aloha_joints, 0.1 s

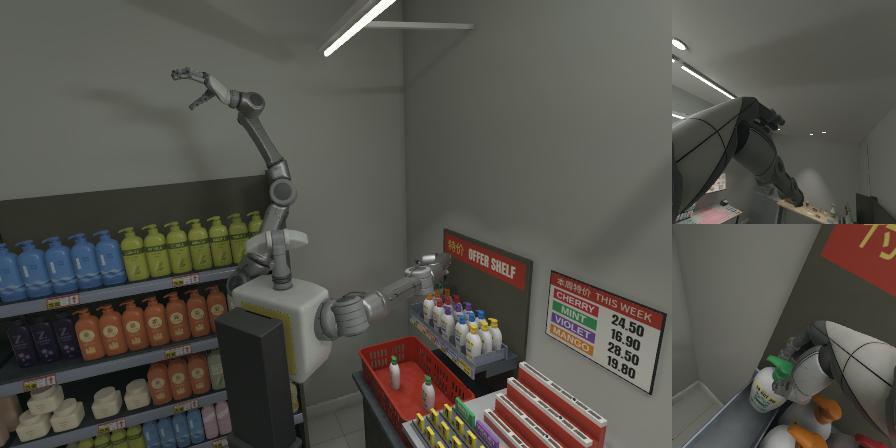R joints 83 34 -82 24 -95 43 -143, 931 -258 1058, 15 16 -98, 92 -37 9, 18, tips 16 33 134, 26 67 135, 7 67 135, -11 47 60. L joints 151 15 62 58 144 -56 70, 61 357 2043, -63 76 -17, 57 29 -77, 104, tips 9 10 133, 25 -112 135, 6 -113 135, -11 -113 131. Torso joints 800. Base. Camera -729 -760 1855, 81 54 -25, 54 -84 -7
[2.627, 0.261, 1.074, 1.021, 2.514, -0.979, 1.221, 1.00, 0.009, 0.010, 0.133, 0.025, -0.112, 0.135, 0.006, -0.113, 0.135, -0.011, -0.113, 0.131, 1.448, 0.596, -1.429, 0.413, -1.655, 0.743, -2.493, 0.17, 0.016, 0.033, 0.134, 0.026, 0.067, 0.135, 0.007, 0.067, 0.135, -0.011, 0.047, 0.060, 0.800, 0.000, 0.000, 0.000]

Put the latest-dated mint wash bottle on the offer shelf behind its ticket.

[2.627, 0.260, 1.073, 1.023, 2.514, -0.978, 1.222, 1.00, 0.009, 0.010, 0.133, 0.025, -0.112, 0.135, 0.006, -0.113, 0.135, -0.011, -0.113, 0.131, 1.443, 0.597, -1.432, 0.419, -1.659, 0.735, -2.479, 0.03, 0.016, 0.055, 0.126, 0.024, 0.054, 0.131, 0.006, 0.057, 0.131, -0.011, 0.047, 0.060, 0.800, 0.000, 0.000, 0.000]
